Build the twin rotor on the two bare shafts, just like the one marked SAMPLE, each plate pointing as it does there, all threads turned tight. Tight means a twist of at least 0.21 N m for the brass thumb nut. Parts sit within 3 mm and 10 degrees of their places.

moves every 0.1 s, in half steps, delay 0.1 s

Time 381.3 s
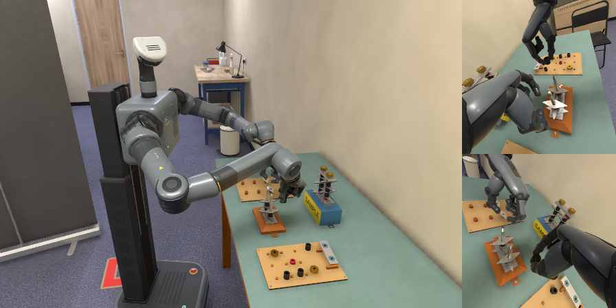C523 R546637492480597514572505569006t517530623i525560625m506545564r486542556e457603433 L539645525480597484426495567016t517476608i526432609m506456574r487459566e490606631

R474482590500504500500 L513536573509464495500
R473492586500504500500 L514538571509464495500
R476498573 L515536570509464495500
R481502557500502500500 L514536571509464495500
R490504531 L514536571511464493500e473508530
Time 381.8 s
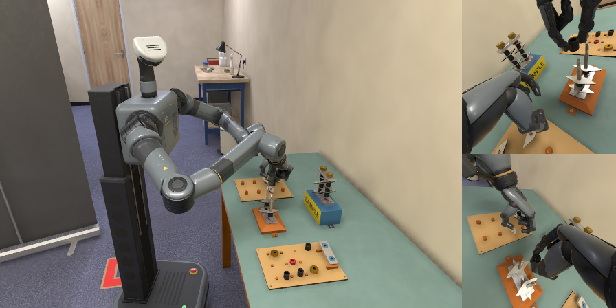C523 R539635513481597514574505567006t517530623i525560625m506545564r486542556e460606436 L543655545490599487407495537016t517476608i526432609m506456575r487460567e481610641

R497502510e503496500 L514536571511464493500
L514538568509464495500
L513542563509464495500
L510544545508468496500
L504542527507476498500
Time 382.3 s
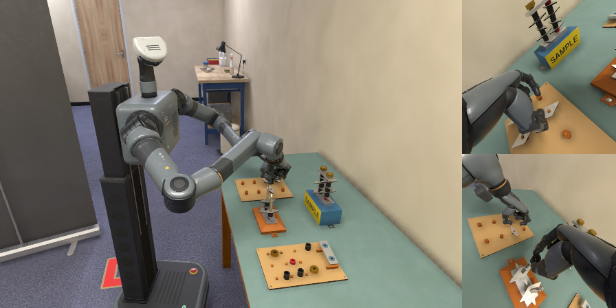C523 R538635515481597514574505567006t517530623i525560625m506545564r486542556e460605436 L546666563498600493400498504016t517476608i526432609m506456575r487460567e475614645

L501526511504488498500
hold
L500500500501500498500
hold
hold
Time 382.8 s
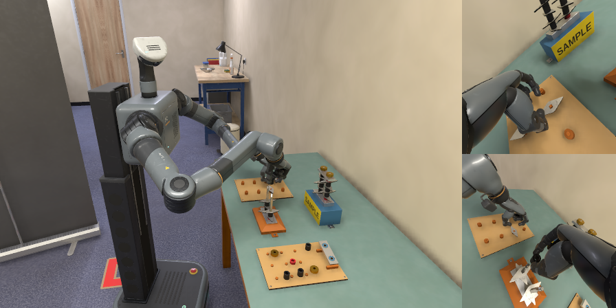C523 R538635515481597514574505567006t517530623i525560625m506545564r486542556e460605436 L547669565499600495400499498016t517476608i526432609m506456575r487460567e474616644

R487506500501500498500 L499516492500502500500t500502500i500498500
R477514499504500498500 L496532486
R483518499 L496536489499502502500i500498500
R494516498 L498530493
R500512500 L500518500
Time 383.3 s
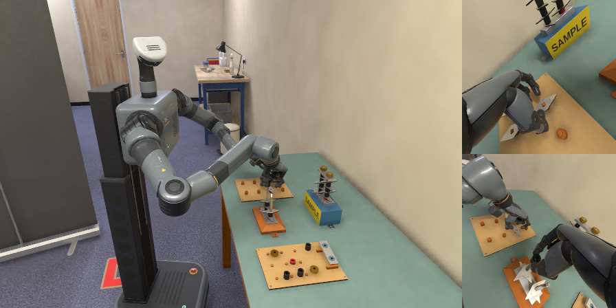C523 R535638514482597516574503567006t517530623i525560625m506545564r486542556e457607435 L546676562499600495400499500019t517478608i526430609m506456575r487460567e474619642

hold
hold
L498500499
Rt502512497i499489496 Lt500497500i500503500
R500510500t502515496i499487495 L500502500t500495500i500505500
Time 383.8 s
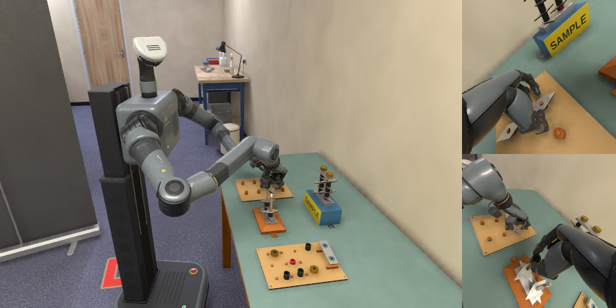C523 R535639514481597516574503567006t517530623i525560625m506545564r486542556e457607435 L546677562499600494400499500018t517478608i526430609m506456575r487460567e473620642

R500524500i499486494 L500504500501500498500
R498536499t503516495i499484494 Li500505500
R498542499 Lt500498500i500505500
R500548500 Lt500503500i500505500
R500550500 Lt500500499i500502499m500500499r500500499
